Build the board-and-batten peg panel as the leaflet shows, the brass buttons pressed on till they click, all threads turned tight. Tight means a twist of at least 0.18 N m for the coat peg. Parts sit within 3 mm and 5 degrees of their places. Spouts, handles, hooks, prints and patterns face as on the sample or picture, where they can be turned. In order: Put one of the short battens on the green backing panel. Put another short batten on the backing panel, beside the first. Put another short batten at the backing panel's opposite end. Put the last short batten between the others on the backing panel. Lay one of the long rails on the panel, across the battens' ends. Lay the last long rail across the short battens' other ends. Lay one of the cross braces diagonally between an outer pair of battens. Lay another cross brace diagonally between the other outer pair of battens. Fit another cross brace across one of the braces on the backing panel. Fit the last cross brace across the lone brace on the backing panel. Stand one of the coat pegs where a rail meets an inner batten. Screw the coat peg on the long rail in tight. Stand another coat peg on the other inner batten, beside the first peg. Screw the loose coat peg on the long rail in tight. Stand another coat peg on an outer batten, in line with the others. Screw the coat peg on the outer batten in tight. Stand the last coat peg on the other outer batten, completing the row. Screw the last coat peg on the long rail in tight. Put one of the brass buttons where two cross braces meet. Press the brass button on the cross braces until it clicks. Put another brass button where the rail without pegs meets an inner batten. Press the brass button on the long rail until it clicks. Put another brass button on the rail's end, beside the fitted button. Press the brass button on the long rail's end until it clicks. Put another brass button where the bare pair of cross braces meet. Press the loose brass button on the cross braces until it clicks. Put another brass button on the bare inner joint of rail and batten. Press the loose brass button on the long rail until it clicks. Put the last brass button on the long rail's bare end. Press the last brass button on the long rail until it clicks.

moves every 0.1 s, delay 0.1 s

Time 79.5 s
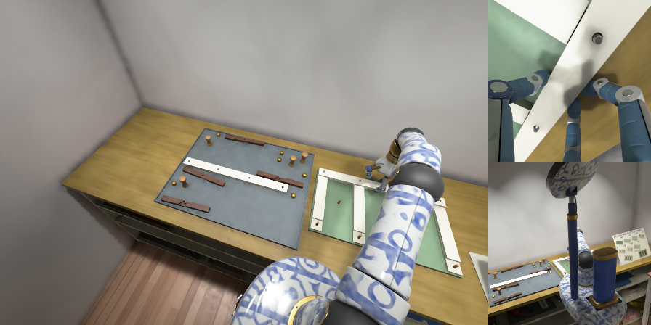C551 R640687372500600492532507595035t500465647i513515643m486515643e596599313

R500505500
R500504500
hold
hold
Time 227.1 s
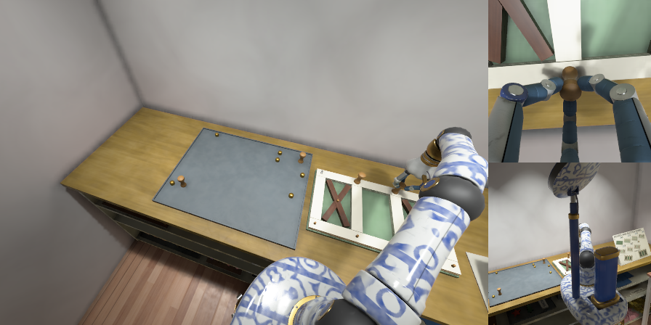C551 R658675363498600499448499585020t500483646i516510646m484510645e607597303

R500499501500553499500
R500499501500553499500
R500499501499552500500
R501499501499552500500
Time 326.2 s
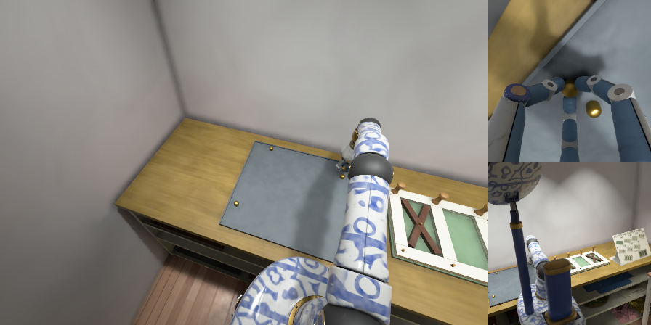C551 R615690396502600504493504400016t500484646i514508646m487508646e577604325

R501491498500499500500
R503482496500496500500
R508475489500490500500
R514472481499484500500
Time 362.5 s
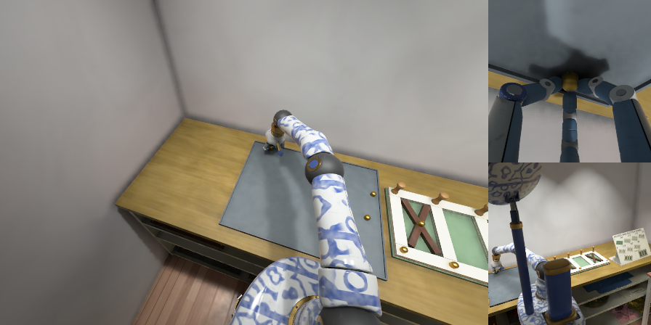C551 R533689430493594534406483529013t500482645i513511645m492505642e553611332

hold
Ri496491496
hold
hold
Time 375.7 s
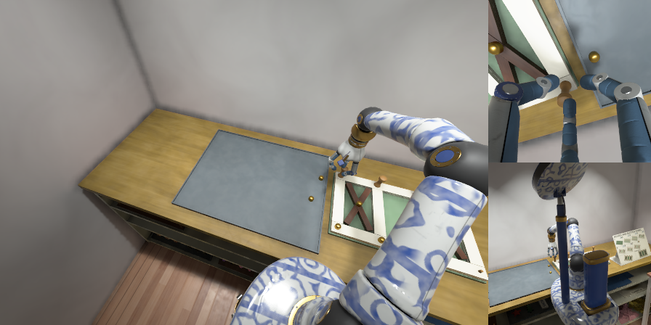C551 R595667378500600500474500596030t500477646i520512646m480512646e591572303

R480527512
R490524505501502500500
R498515501
R500505500500500500500
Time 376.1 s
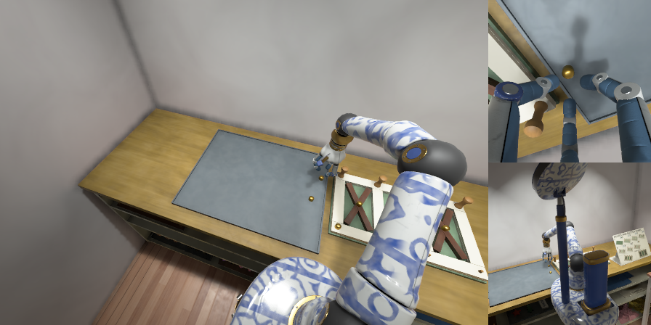C551 R585678383500600500481500598030t500477646i520512646m480512646e587578310

hold
hold
R501504500
R501509500
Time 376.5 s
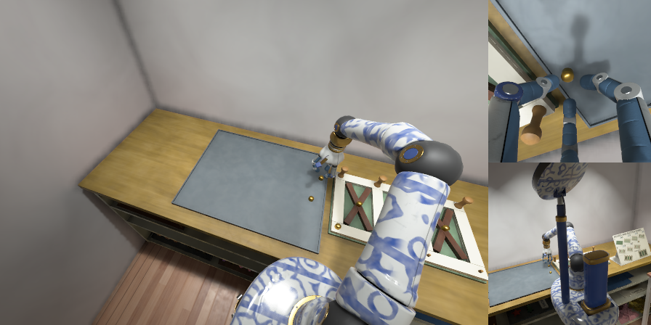C551 R585680383500600500481500598030t500477646i520512646m480512646e587579311

R501512500
R501513500
R501514500
R500516500
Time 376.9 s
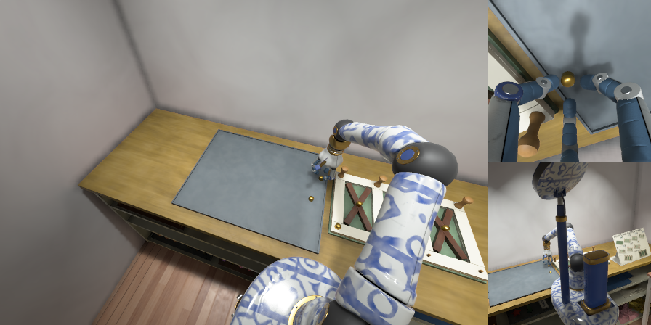C551 R586684383499600500481500598030t500477646i520512646m480512646e588582312

R500513500
R500508500t500502500i498499500m502499500
R500504500t500508500i494496500m507496500
R500502500t500511500i491494500m510494500
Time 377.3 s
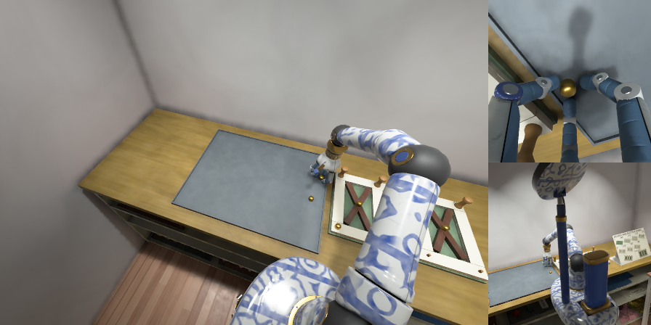C551 R586690383499600500481500598030t500477646i520512646m480512646e588585314

Rt500506500i495497500m505497500
Rt500502499i496498498m504497498
Rt500505496i493496495m508495494
Rt500507495i491495494m511493493
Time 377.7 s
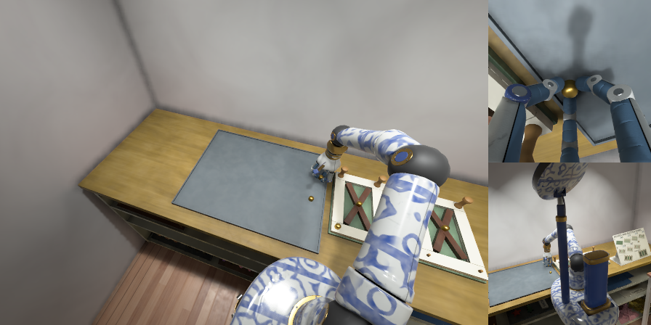C551 R586690383500600500481499598018t500484647i515508647m485509647e588585314

Rt500507496m510494494
Rm509494496
Ri492496496
hold
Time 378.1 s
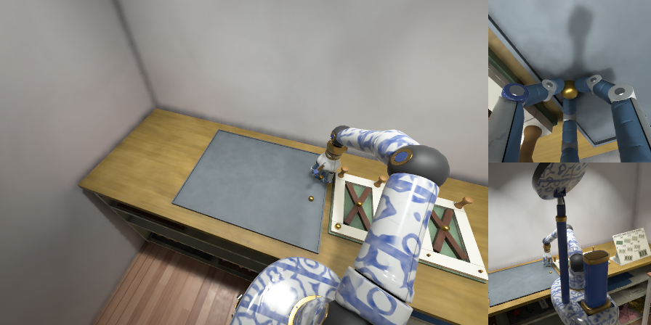C551 R586690383500600500481500598016t500484645i514508645m486508646e588585314

hold
R500491500
R501481499
R505472494500499500500
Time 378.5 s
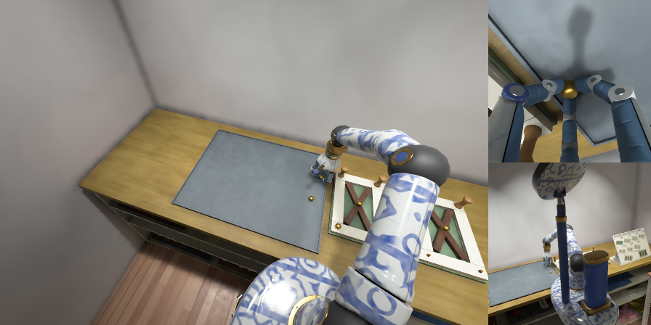C551 R586689383500600500481500598016t500484645i514508645m486508646e588584313

R511466487499498500500
R520466477499496500500
R528471468500494501500
R533477462500493501500e520476464
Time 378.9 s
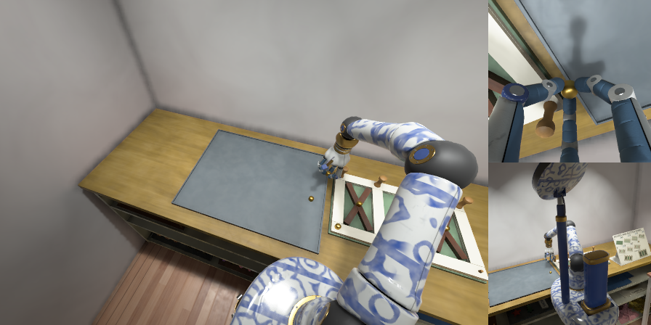C551 R591676378500600500478500598016t500484645i514508645m486508646e590574306

R535483459499493500500e519480464
R535488459499493500500
R536492458500492500500
R536494458500492500500
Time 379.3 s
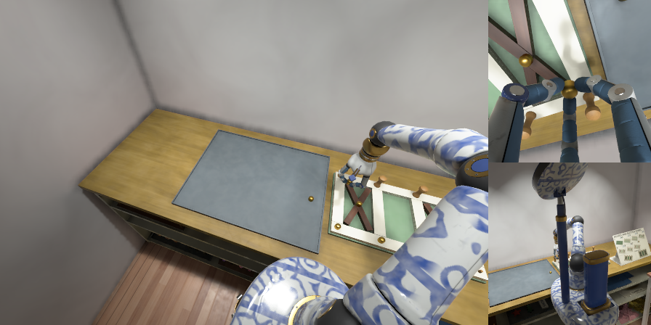C551 R603669363500600500469500595016t500484645i514508645m486508646e597565291

R536496458499493500500
R536498458499493500500m509493494
R536500457499493500500
R536501457500492500500e513499468
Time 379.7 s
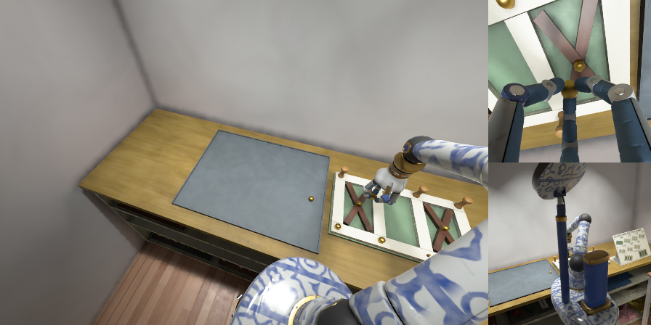C551 R621667343500600501457499590016t500484645i514508645m486508646e602561277

R536502458500492500500e513502468
R536504458500493500500
R536505458499493500500
R536507459499492500500
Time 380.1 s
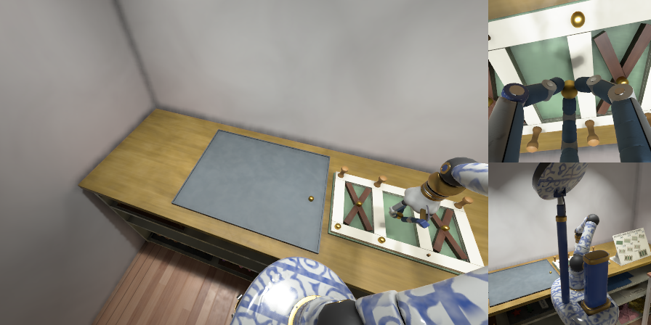C551 R636668325499600501447499585016t500484645i514508645m486508645e607560263

R536509459500492499500
R534512460500493499500
R530514464500494500500
R522518474500496500500
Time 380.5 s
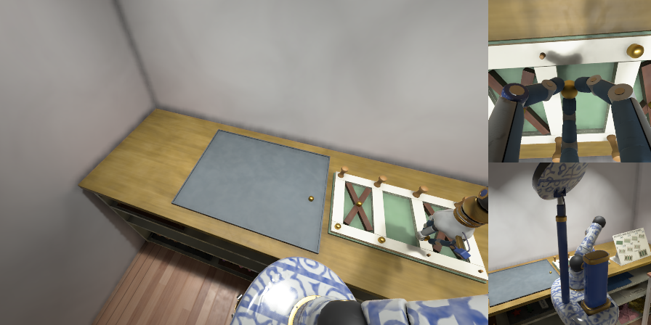C551 R651671308499600501438499579016t500484645i514508645m486508645e612564252

R512519486500498499500
R505513495
R501507498e504506498
Re503503498
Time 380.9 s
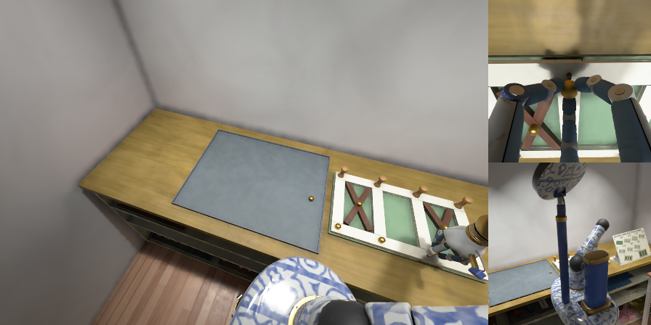C551 R658679300499600501435499576016t500484645i514508645m486508645e615569249

hold
hold
hold
R500500500
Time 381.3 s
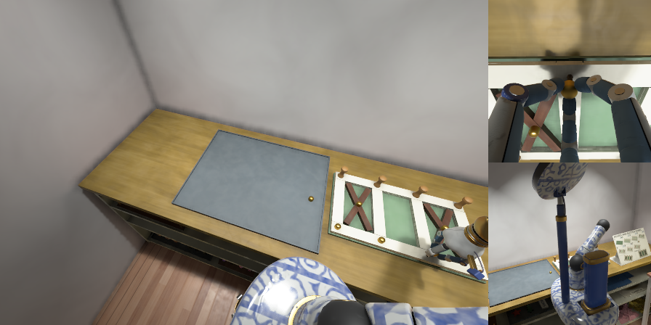C551 R658679300500600501435499576016t500484645i514508645m486508645e616570248

R500502500
R499505500
R499506500499499500500
R499505499
R500505499
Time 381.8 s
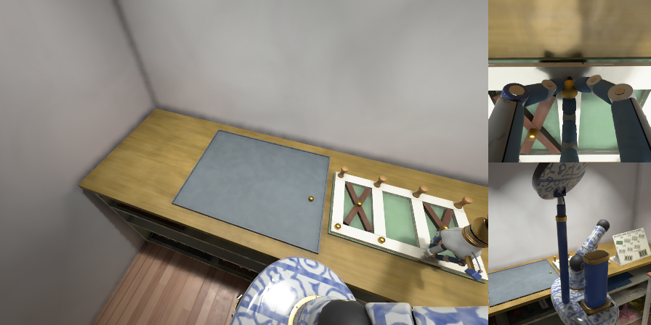C551 R657681300500600500435499576016t500484645i514508645m486508645e617570249

R500505499
R500505500
R500506500
R500506500
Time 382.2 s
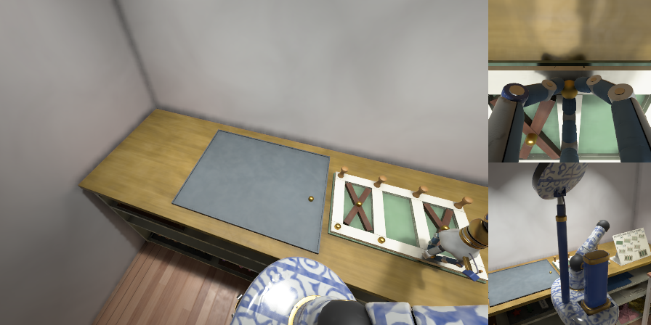C551 R657684300500600500434500575016t500484645i514508645m486508645e617572249

R500504500
hold
hold
Rt500504498i495497498m506496497
R500499500t500501500i499499500m502499500
